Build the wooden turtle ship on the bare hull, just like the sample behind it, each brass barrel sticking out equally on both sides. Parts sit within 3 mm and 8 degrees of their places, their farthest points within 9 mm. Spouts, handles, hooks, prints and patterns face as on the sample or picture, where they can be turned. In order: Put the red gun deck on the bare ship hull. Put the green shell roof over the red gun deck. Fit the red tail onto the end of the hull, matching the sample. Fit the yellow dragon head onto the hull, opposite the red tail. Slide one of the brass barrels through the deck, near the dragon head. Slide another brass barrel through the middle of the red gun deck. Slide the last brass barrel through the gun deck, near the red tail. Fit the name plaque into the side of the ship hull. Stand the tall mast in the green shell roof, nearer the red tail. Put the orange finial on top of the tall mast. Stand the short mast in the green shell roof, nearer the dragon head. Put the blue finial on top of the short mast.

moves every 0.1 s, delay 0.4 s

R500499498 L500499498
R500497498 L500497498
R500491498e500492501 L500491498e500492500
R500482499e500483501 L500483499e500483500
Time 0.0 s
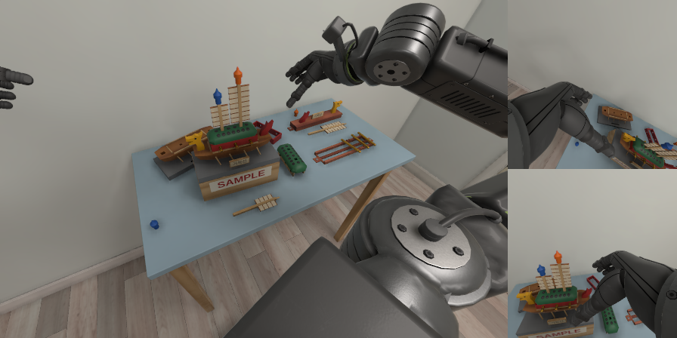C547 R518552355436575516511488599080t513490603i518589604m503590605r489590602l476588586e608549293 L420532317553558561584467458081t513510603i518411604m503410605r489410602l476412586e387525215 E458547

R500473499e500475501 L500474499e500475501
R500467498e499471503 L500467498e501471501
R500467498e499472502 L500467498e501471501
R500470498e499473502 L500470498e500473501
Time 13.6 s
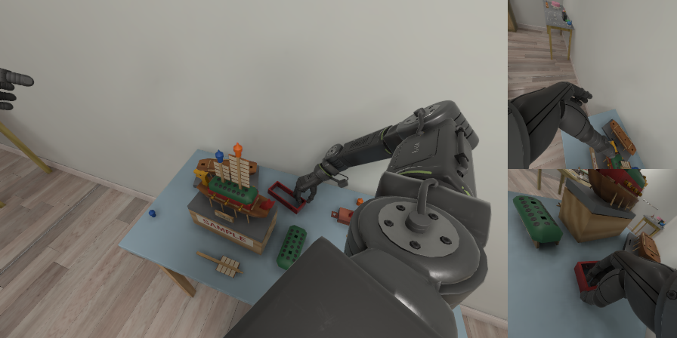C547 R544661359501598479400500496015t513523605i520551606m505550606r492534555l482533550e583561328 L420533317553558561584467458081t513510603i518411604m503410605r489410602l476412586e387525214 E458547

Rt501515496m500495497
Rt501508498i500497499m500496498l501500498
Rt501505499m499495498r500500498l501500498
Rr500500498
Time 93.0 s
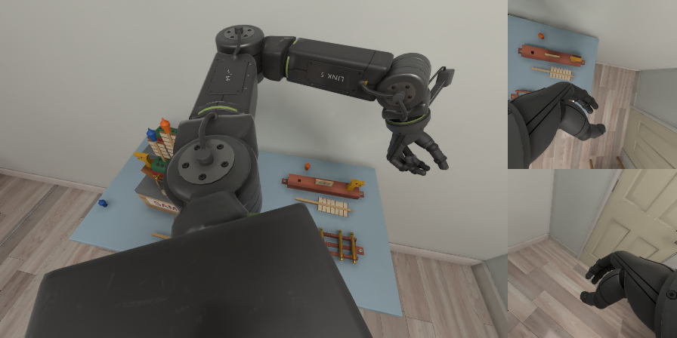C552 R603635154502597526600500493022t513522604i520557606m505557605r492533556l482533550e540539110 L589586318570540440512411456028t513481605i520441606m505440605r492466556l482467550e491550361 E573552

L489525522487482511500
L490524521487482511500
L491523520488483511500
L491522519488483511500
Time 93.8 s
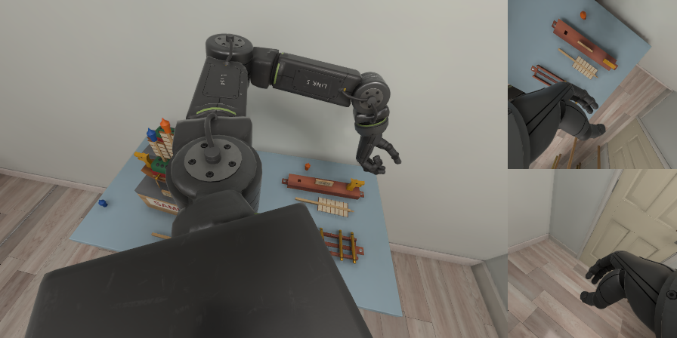C552 R603635154502597526600500493022t513522604i520557606m505557605r492533556l482533550e540539110 L582604334580544458546411495028t513481605i520441606m505440605r492466556l482467550e485554361 E573552

L493518514487482511500
L494516514487483511500
L494516513488483511500
L495514512488483510500e507499501
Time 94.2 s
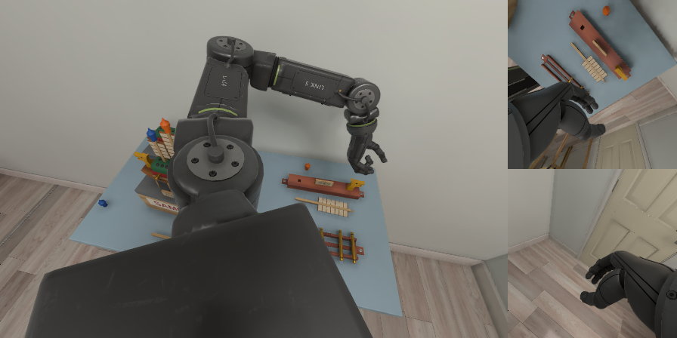C552 R603635154502597526600500493022t513522604i520557606m505557605r492533556l482533550e540539110 L580610339581548466554417514028t513481605i520441606m505440605r492466556l482467550e485555361 E573552

L496514510488482510500e507500500
L497513509487482511500
L497513508487482511500
L497512508487483511500
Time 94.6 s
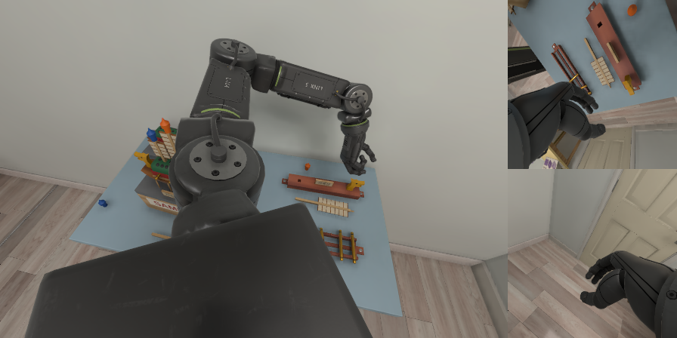C552 R603635154502597526600500493022t513522604i520557606m505557605r492533556l482533550e540539110 L578617345580554476559430540028t513481605i520441606m505440605r492466556l482467550e486556361 E573552

L498512507488483510500
L499512506488483511500
L499511506488482511500
L500511505487482511500
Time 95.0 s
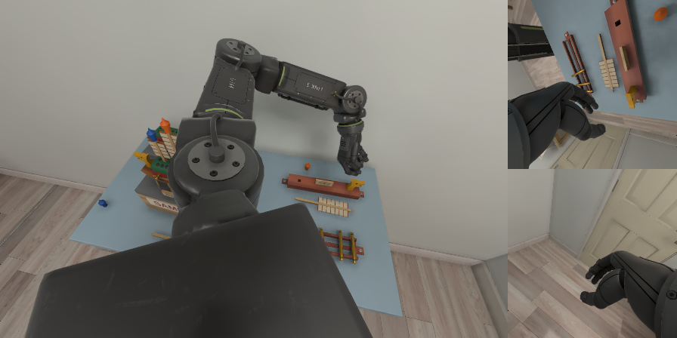C552 R603635154502597526600500493022t513522604i520557606m505557605r492533556l482533550e540539110 L577622348577561484557445561028t513481605i520441606m505440605r492466556l482467550e489556361 E573552

L500512504487483510500
L501512503487483510500
L502512503487483510500
L503512502488482511500
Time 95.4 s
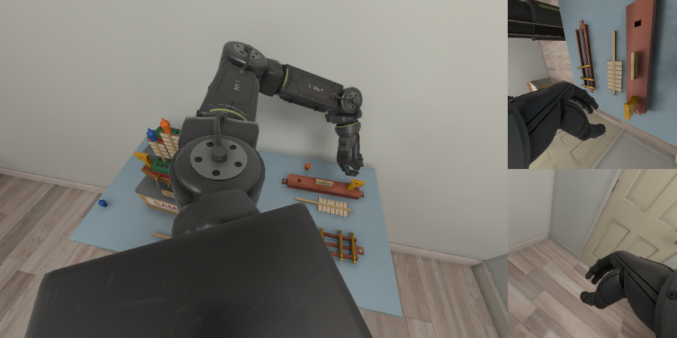C552 R603635154502597525600500493022t513522604i520557606m505557605r492533556l482533550e540539110 L577626351572569489548461578028t513481605i520441606m505440605r492466556l482467550e491558360 E573552

L504513502488483510500
L505516501490486509500
L506519500492489506500
L507520499495493504500
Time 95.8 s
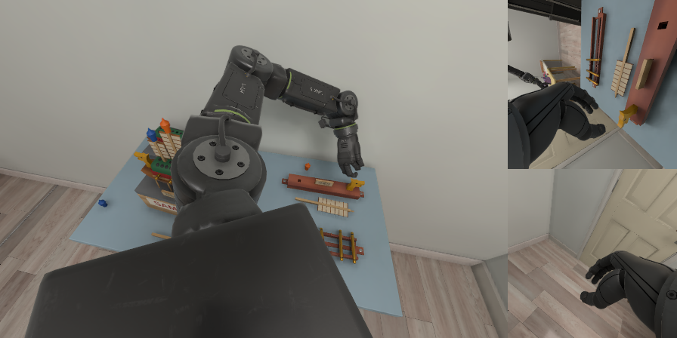C552 R603635154502597525600500493022t513522604i520557606m505557605r492533556l482533550e540539110 L577630352565575492535479591028t513481605i520441606m505440605r492466556l482467550e494560360 E573552

L507518499
L504512499
hold
L500501500
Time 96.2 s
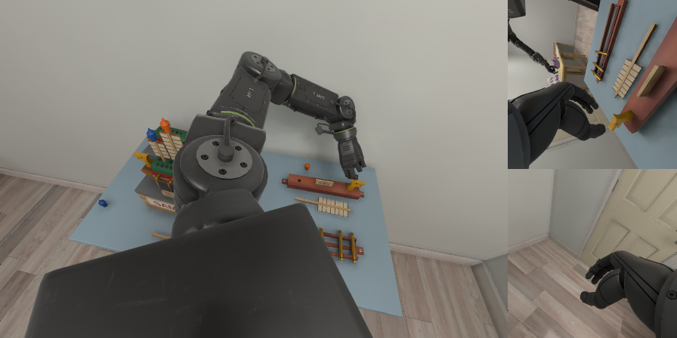C552 R603635154502597525600500493022t513522604i520557606m505557605r492533556l482533550e540539110 L579636353558581493520494598028t513481605i520441606m505440605r492466556l482467550e499563359 E573552

hold
hold
hold
hold
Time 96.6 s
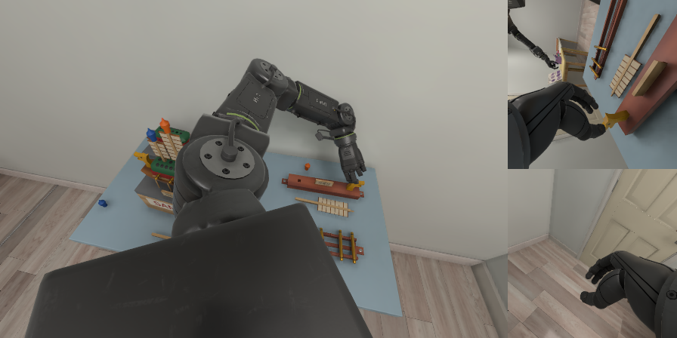C552 R603635154502597525600500493022t513522604i520557606m505557605r492533556l482533550e540539110 L581641353557582493517497598028t513481605i520441606m505440605r492466556l482467550e502566358 E573552

hold
L499498499
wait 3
L501506499
L504513498500501500500
L506519498
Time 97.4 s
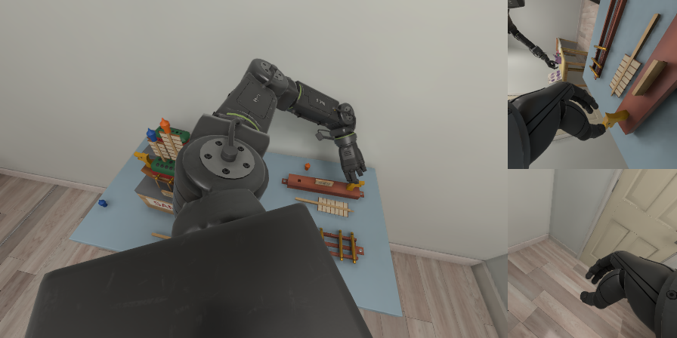C552 R603635154502597525600500493022t513522604i520557606m505557605r492533556l482533550e540539110 L581640353557582493517497598028t513481605i520441606m505440605r492466556l482467550e502566358 E573552

L508520498
L507518498
L506515498
L503510499
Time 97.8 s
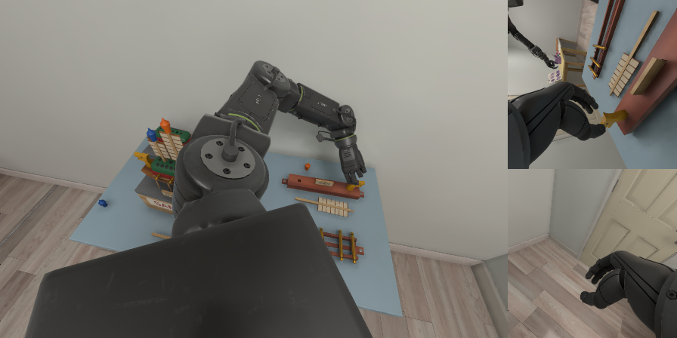C552 R603635154502597525600500493022t513522604i520557606m505557605r492533556l482533550e540539110 L582642353557582493517497598028t513481605i520441606m505440605r492466556l482467550e503567358 E573552

hold
hold
hold
hold
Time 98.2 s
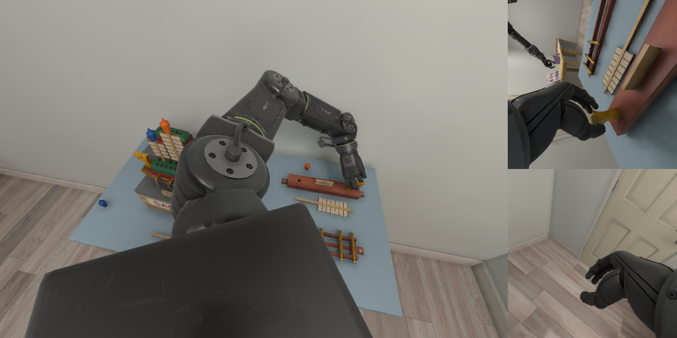C552 R603635154502597525600500493022t513522604i520557606m505557605r492533556l482533550e540539110 L584649352557582492518497598028t513481605i520441606m505440605r492466556l482467550e508571356 E573552

Lt500494500i500506500m500505500
L499500500
Lt500494500i500506500m500505500
Lt500495500i500506500m500505500
Lt500495500i500506500m500505500
L499499500t500495500i500507500m500505500
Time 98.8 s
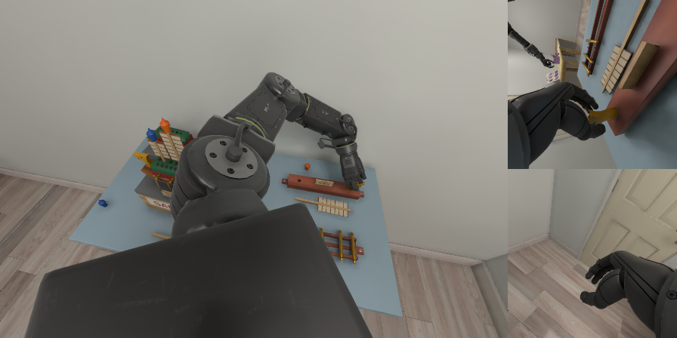C552 R603635154502597525600500493022t513522604i520557606m505557605r492533556l482533550e540539110 L585650352557582492518497598026t513480605i520442606m505441605r492466556l482467550e509572355 E573552

Lt500498500i500502500m500506500
Lt500497499i500503499m500501499
L499497500t500492497i499505498m500502498r500500499
L499493500t501487496i499507498m500503498r500500497l501500498
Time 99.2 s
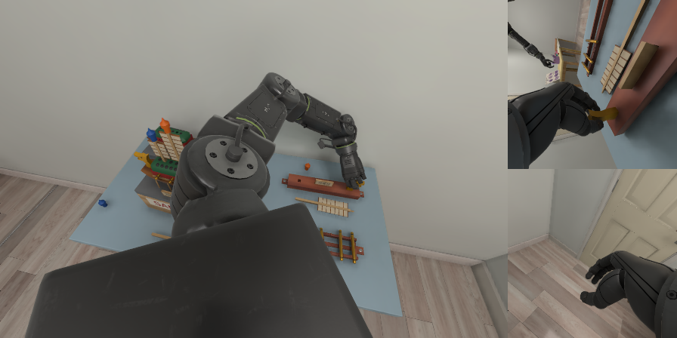C552 R603635154502597525600500493022t513522604i520557606m505557605r492533556l482533550e540539110 L584650352557582492518497598011t513473605i520450606m505448605r492466556l482467550e509572355 E573552

L499489500t501485495i499508497m499505498
L499486500t501486496l501500498
L499484500t501487496m499506498r500500498l500500498
L499483500i498508497r500500498
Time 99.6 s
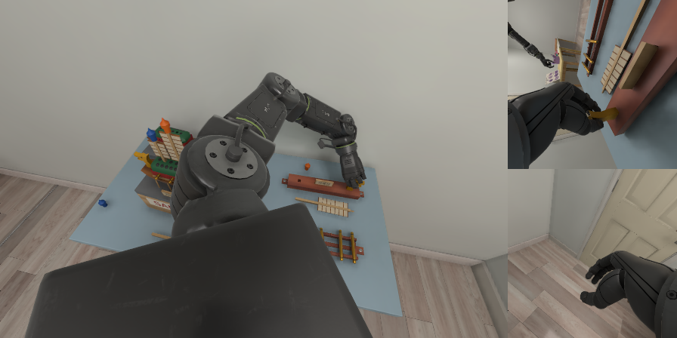C552 R603635154502597526600500493022t513522604i520557606m505557605r492533556l482533550e540539110 L584650352557582492518497598009t513473605i520451606m506450605r492466556l482467550e509572355 E573552

L499486499r500500498l500500498
L499491500
Lr500500498l500499498
hold
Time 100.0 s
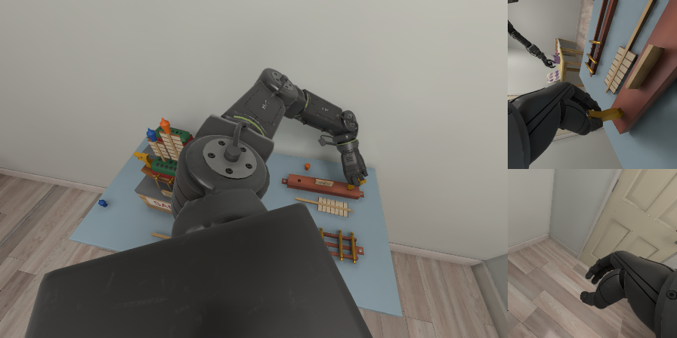C552 R603635154502597526600500493022t513522604i520557606m505557605r492533556l482533550e540539110 L584647352557582493518497598008t513471605i521452606m505450605r492466553l483467548e507569356 E573552

hold
Lr500499498l500499498
L498499499
L495497498
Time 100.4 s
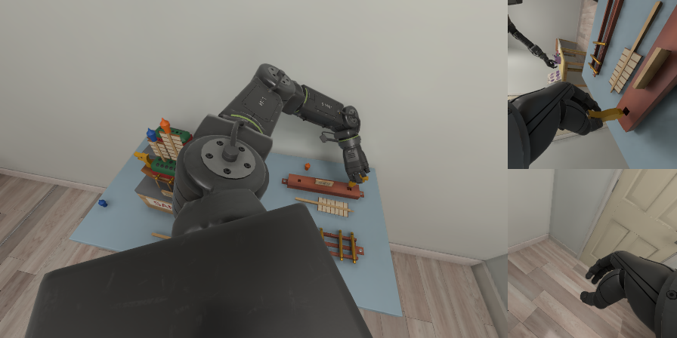C552 R603635154502597526600500493022t513522604i520557606m505557605r492533556l482533550e540539110 L584642352557582492518497598008t512471605i521452606m505451606r492467550l482467545e506568357 E573552

L490495497
L482490494r500499499
L474487492
L470484491
L470484491
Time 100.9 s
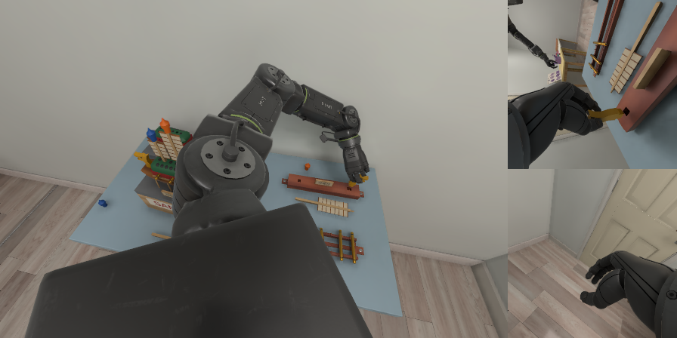C552 R603635154502597525600500493022t513522604i520557606m505557605r492533556l482533550e540539110 L584642352557582492518497598008t512471605i521452606m505451606r492466548l482465543e506567357 E573552

L475486492
L481490494
L489494496
hold
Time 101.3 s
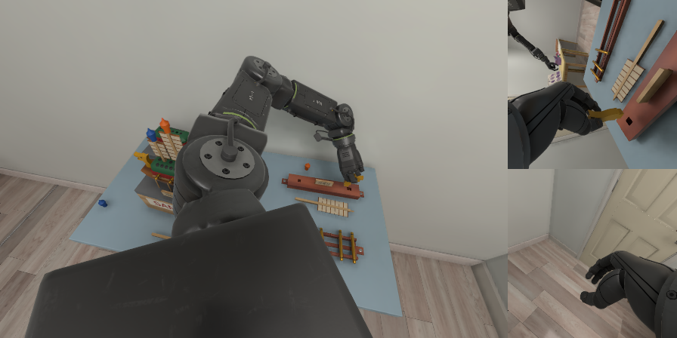C552 R603635154502597526600500493022t513522604i520557606m505557605r492533556l482533550e540539110 L577639350557582493518496598008t512471605i521452606m505451606r492465547l482465543e497564359 E573552

hold
hold
L498499500t503487496i498508497m500506497r499499500
R499496500e500496500 L498496500e502493500
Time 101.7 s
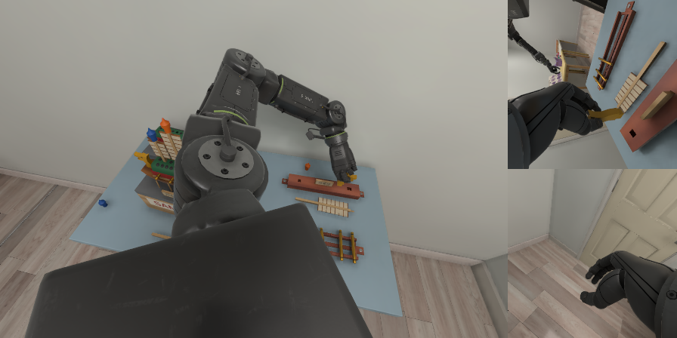C552 R603635154502597526600500493022t513522604i520557606m505557605r492533556l482533550e540539110 L571635348557582493518496598008t512471605i521452606m505451606r492465547l482465543e490561360 E573552

R499489500e500490500 L499489500e502487500
R499480499e500481500 L500480500e501480500
R499472499e500473500 L499472500e500475500
R499467499e499468500 L499467500e499471500
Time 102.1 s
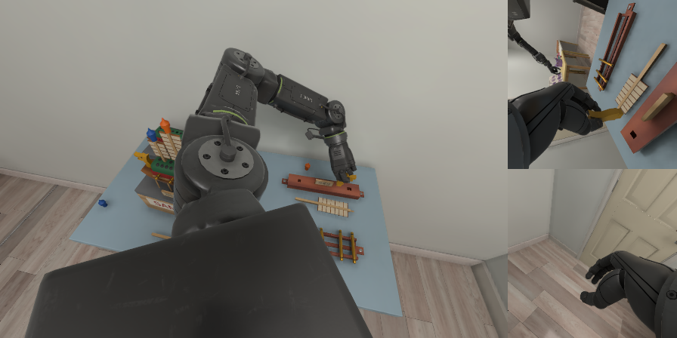C552 R603635154502597525600500493022t513522604i520557606m505557605r492533556l482533550e540539110 L570635348557582492518497598008t513472605i520452606m505451605r492464547l482465543e489561360 E573552

R499467500e500468500 L499467500e499469500
R499468500e500469500 L499468499e500469500
R499469500e500470500 L499469499e500470500
R499469500e500470500 L499469499e500470500
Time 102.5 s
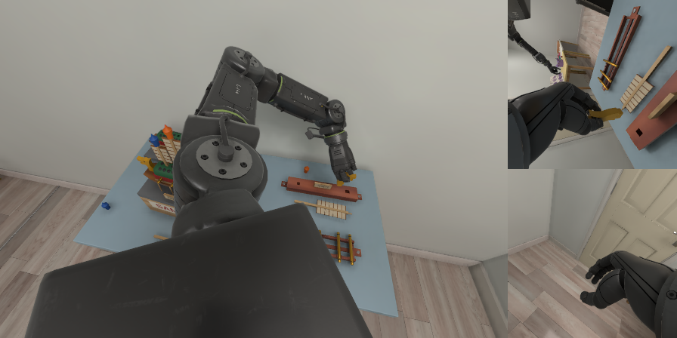C552 R603634154502597525600500493022t513522604i520557606m505557605r492533556l482533550e540540110 L570634348557582492518497598008t513472605i520452606m505451605r491464547l482465543e489562360 E573552

R499470500e500471500 L499469500e500470500
R499472499e501472500 L499471500e501471500
R499471499e500472500 L499471500e501471500
R499473499e501473500 L499473499e501472500
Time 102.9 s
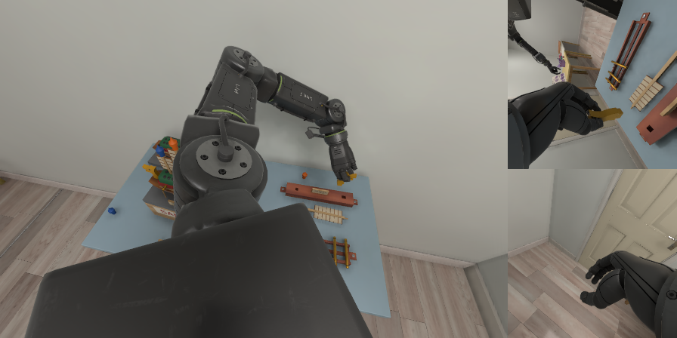C552 R603634154502597525600500493022t513522604i520557606m505557605r492533556l482533550e540539110 L570634348557582492518497598008t513472605i520452606m505451605r491464547l482465543e489561360 E573552

R499477500e501477500 L499477499e503475499
R499485500e502485499 L499485499e503481500
hold
hold
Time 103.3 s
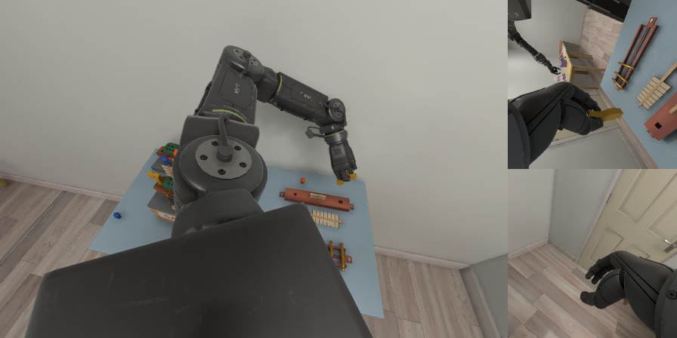C552 R603634154502597525600500493022t513522604i520557606m505557605r492533556l482533550e540539110 L570633348557582492518497598008t513472605i520452606m505451605r491464547l482465543e489561360 E573552

hold
hold
hold
Lt501486495m500505498 B499501507
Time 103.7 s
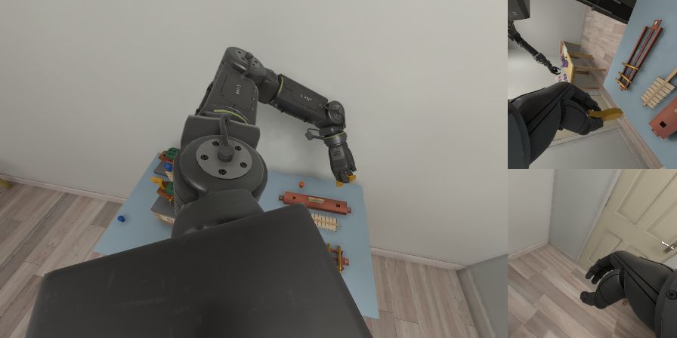C552 R603636154502597526600500493022t513522604i520557606m505557605r492533556l482533550e540539110 L570635348557582492518497598008t513472605i520452606m505451605r491464547l482465543e490561360 E573552

B497502520
B496504535
B494506547
B493507557
B491508565
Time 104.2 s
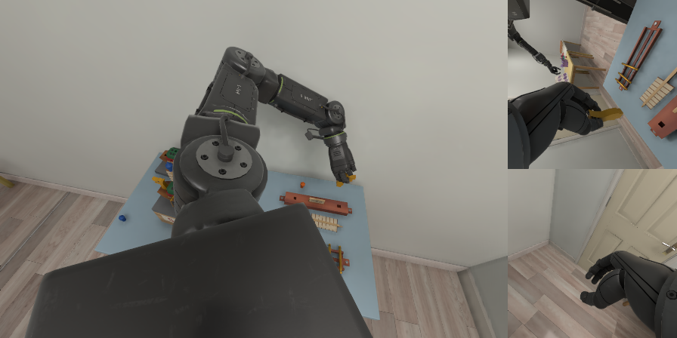C552 R603636154502597526600500493022t513522604i520557606m505557605r492533556l482533550e539539110 L570635348556582493518497598008t513472605i520452606m505451605r491464547l482465543e490560360 E573552

B491508571
B490509575
B490508577
B490508575
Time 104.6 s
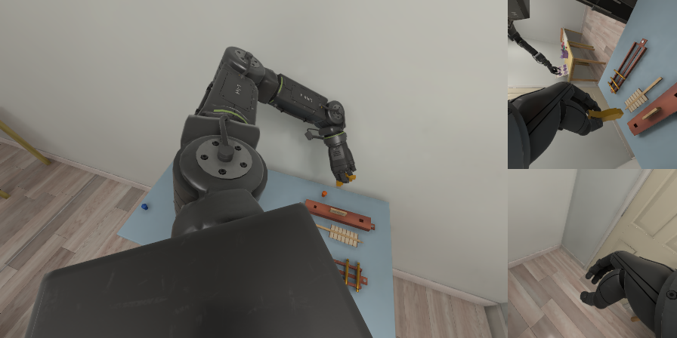C552 R603636154502597526600500493022t513522604i520557606m505557605r492533556l482533550e537539109 L570635348557582492518497598008t513471605i520452606m505451605r491464547l482465543e493560360 E573552

B491508570
B492508563
B493506555
B495505544
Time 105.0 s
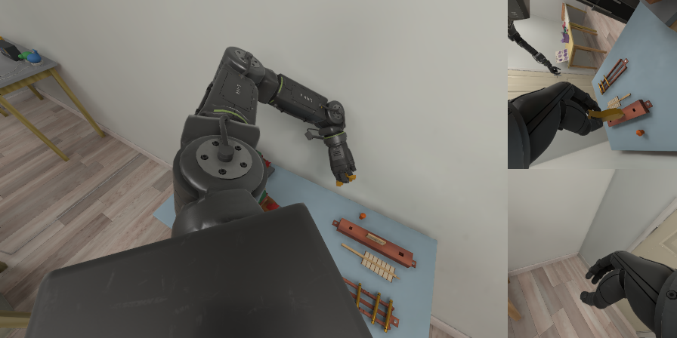C552 R603635154502597525600500493022t513522604i520557606m505557605r492533556l482533550e537539108 L570635348557582492518497598008t513471605i520452606m505451605r491464547l482465543e494560360 E573552

B496504531
B498502517
hold
hold
